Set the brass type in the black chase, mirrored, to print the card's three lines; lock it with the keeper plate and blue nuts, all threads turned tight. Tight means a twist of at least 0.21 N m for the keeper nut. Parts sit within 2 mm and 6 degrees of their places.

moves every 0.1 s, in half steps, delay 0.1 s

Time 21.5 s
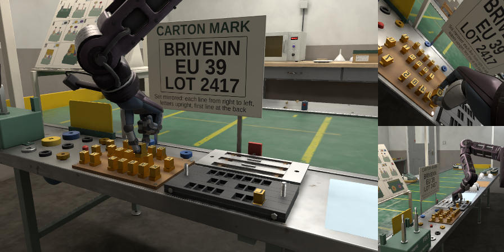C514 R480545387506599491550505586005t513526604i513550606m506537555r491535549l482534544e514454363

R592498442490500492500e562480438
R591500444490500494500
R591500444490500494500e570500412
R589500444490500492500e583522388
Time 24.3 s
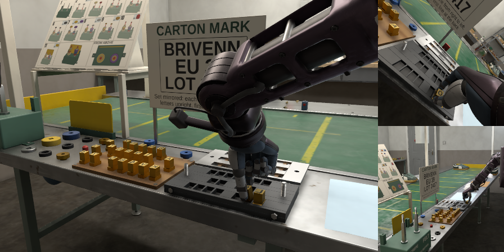C514 R521555362502600498550500587005t511526605i513550606m506537555r491535549l482534544e544479295

R504500496502500500500
hold
hold
Rt501508498
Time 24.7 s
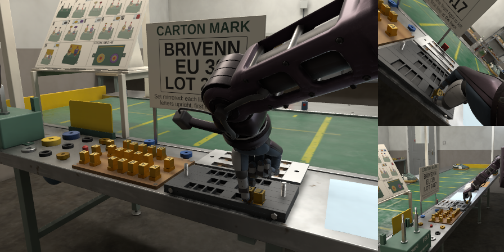C514 R522555362501600500550499587005t513526605i513550606m506537555r491535549l482534544e543483289

Rt501504499i501496499
R498498500t500499500i500501500
R498496500t500498500i500502500
R498494500t500496500i499504500
R498486502t500490500i499511499m500500502r500500502l500500501
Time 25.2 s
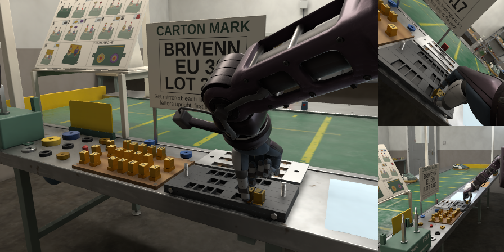C514 R522555362501600500550499586007t512525605i513553606m506537555r491535549l482534544e543483289

R498476502t500493500m500499503r500500503l500498502
R498468502t500496500i500506499m500498504r500500503l500499504
R496468504i500501500m499500505r500500503
R478478517t500501500i500498500l501500503
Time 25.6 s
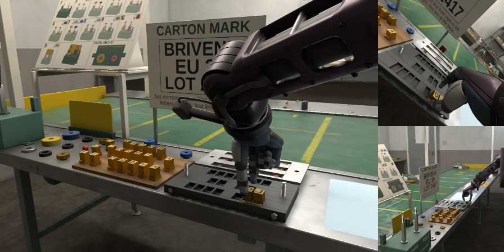C514 R522550362501600500550499586018t512518605i512562605m506535558r491535552l482533547e543481288

R459488535500498500500m500501503r500500502
R437496554
R422498566500496500500i500499500l500500501
R414500572500496500500r500499501
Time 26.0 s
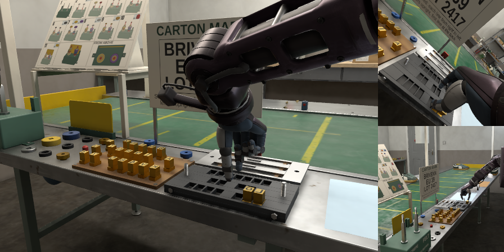C514 R513548370501600500549499587017t512518605i512561606m506536562r491535554l482532549e544486304

R414500574500496500500e483520632
R414500574500496502500e474476649
R416498572500496500500r500499501e462446655
R418498570e444448647
